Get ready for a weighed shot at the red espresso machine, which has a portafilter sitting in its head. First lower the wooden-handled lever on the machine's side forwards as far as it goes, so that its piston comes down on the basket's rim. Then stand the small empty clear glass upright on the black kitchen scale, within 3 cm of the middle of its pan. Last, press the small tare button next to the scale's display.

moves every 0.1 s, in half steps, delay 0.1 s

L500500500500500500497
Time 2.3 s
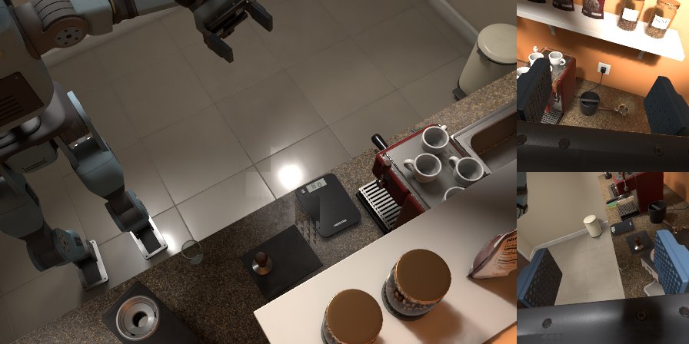C563 R344720314590507544542515411094e234787315 L482694420570507429428503430094e449754530

L508508498501500502500
L521522493503498503494
L539540490504496507500
L554558485507494508493
L562570483507494510500
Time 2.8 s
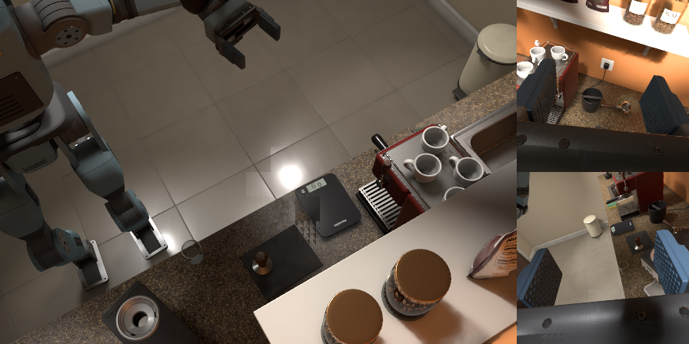C563 R344720314590507544542515411094e234787315 L488700418571512430430502429078e449754530

L565574481508494512492
L567574481508494512500
L567574481510494512493
L567574481510494512500
L567574481508494512493
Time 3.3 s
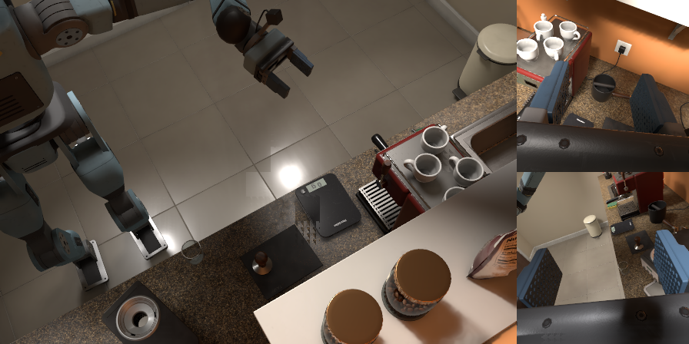C563 R344720314590507544542515411094e234787315 L507721412573525436434501425063e449751530

L567576481508492512500
L567574481510492512493
L567574479510494512500
L567574479508494512493
L567574481508494512500e520402450
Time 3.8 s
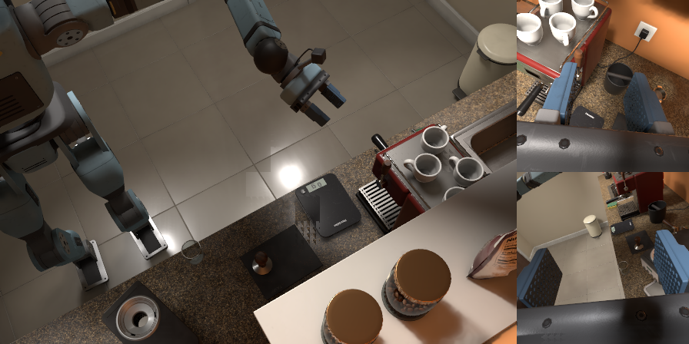C563 R344720314590507544542515411094e234787315 L526742407573539444439500421042e453734526

L567574481508494512494
L565574480508494512500
L560568479508494512497
L549556482507494510500
L534538487506496506500
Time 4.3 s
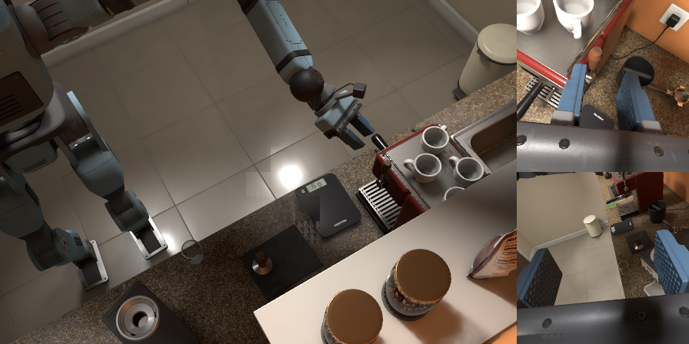C563 R344720313590507544542515411094e234787315 L544761402571551451444500417033e459711507

L519522494503498503500
hold
hold
hold
L501502497
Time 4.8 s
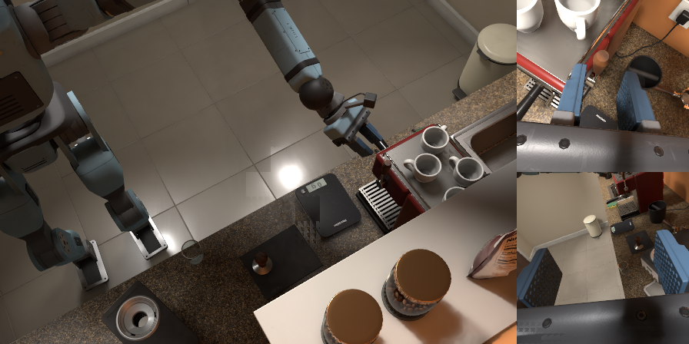C563 R344720314590507544542515411094e234787315 L548765401571553453445500417033e460708499

L513512489499504498500
L530522482497508497500
L540528475497510497500
L543530470497508497500
L538526473
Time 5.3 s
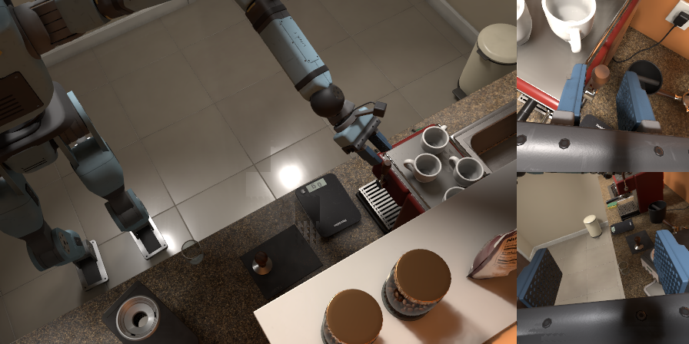C563 R344720314590507544542515411094e234787315 L555770396569551448440500420033e461708491

L527520479
L513510489
L504502499e501506496
Le501504502
L501500502500500500467
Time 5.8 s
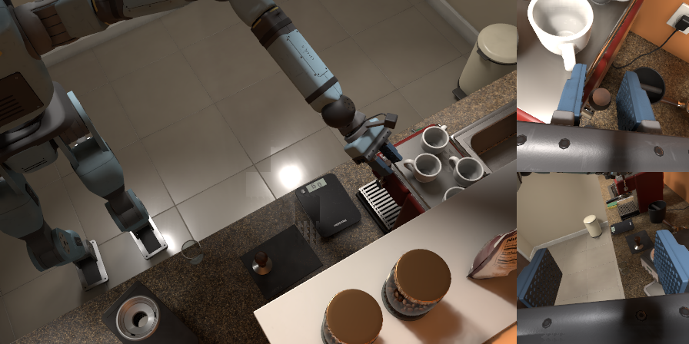C563 R344720313590507544542515411094e234787315 L560774393569550447439500420033e463709480

hold
L499500498
hold
L498500501500502500500
L494502508497506503500
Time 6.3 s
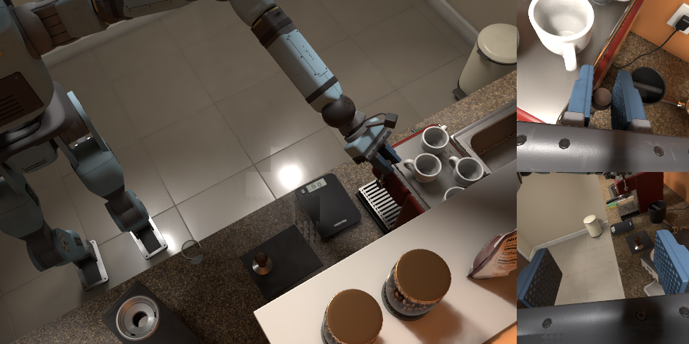C563 R344720314590507544542515411094e234787315 L560774393569550447439500420021e463709480

L488504521494510508500
L478510536493516511500
L469516548493522511500
L468526550494524508500
L469534548497526505500
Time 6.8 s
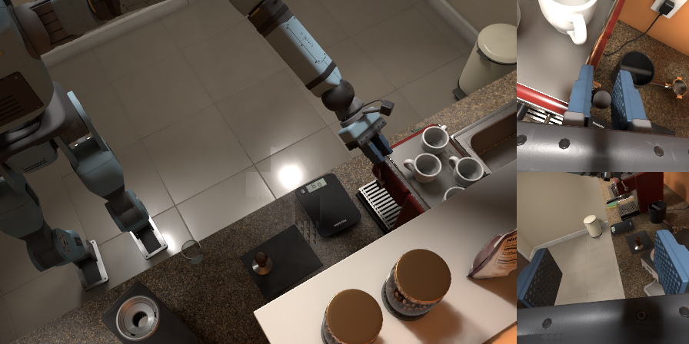C563 R344720314590507544543515411094e234787315 L554776401557551435429490430021e460700480

L472542544503526501500
L474548538505522496500
L480548529508518491500
L486546521507514489500
L490540514508510491500
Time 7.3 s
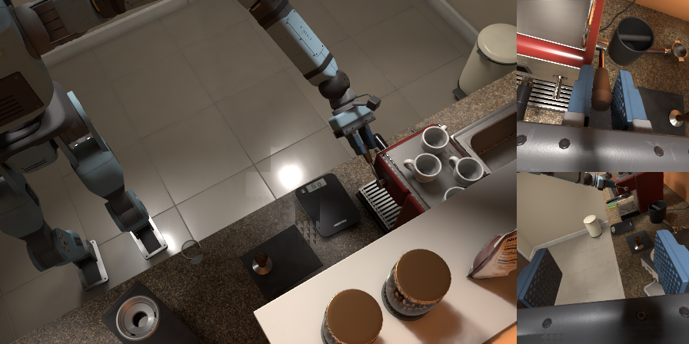C563 R344720314590507544542515411094e234787315 L547787411544551426416493446021e460703489

L493532511506506492500
L495522506505504494500
L497516503503502497500
hold
hold
